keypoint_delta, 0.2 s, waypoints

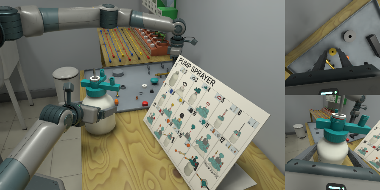R -168 500 755, 27 42 87, 95 0 -30, 117. L 170 566 1145, 0 100 0, -25 0 -97, 47. Base. Camera 593, 0 51 86, 100 0 0

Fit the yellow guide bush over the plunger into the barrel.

R501500500507499496489501504 L501501500504499519494500480 B500500500
